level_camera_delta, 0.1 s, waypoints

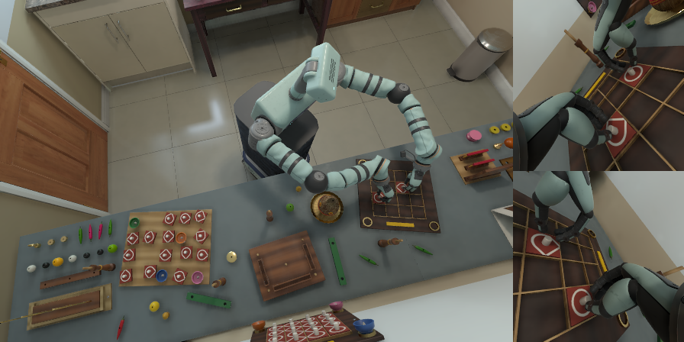R 507 1130 281, -1 100 -7, 57 -5 -82, 12, tips 12 26 105, 20 52 105, 5 49 105. L 628 1128 329, 3 100 -3, 15 3 99, 12, tips 13 -26 104, 21 -51 105, 5 -48 106. Base. Camera 1182, -6 94 35, 100 7 0

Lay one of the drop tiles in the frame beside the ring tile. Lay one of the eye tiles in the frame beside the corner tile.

R490457503501479501517t500492500i500508500m500511500 L480435505500500501517t500507500i500493500m500488500 B500500500
